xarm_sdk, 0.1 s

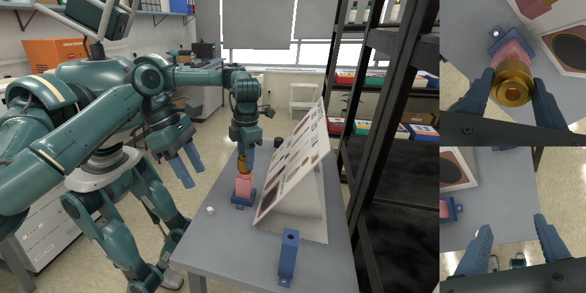R 434 -187 216, 41 4 -91, 11 -99 1, 51. L 485 25 139, 1 0 -100, 65 -76 1, 45. Base. Camera 654 -551 499, -35 81 -46, 92 39 -3
right.set_servo_cartesian([434.1, -186.9, 215.6, 179.4, -24.2, 6.7])
right.set_gripper_position(391)
left.set_servo_cartesian([485.0, 25.2, 139.4, 179.6, -0.4, 40.9])
left.set_gripper_position(347)
base.move(0.0, 0.0, 0.0)

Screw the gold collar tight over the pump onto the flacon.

right.set_servo_cartesian([433.8, -186.8, 215.5, 179.4, -24.2, 6.7])
left.set_servo_cartesian([485.0, 25.2, 126.3, 179.5, -0.5, 40.9])
left.set_gripper_position(270)
base.move(-0.1, -0.1, 0.0)
